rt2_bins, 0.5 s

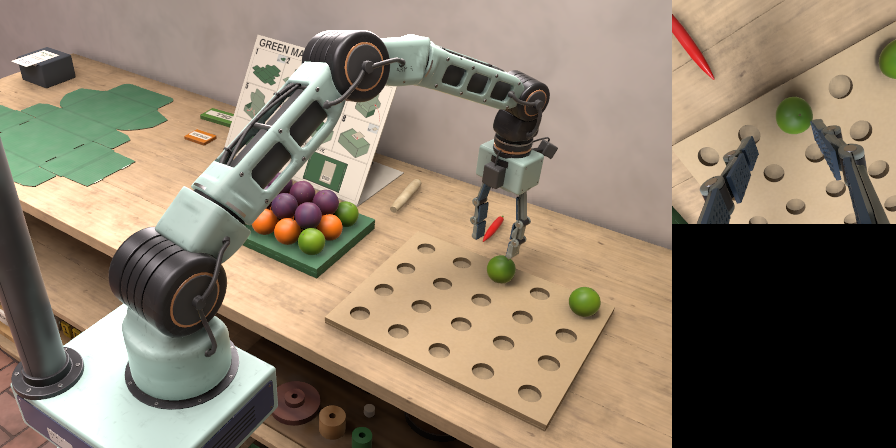R 629 -199 104, -1 1 -100, -26 -97 0, 67. Base. Camera -401 -537 842, 69 46 -56, 56 -83 0

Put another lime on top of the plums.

0 129 115 121 128 127 124 132 128 128 128
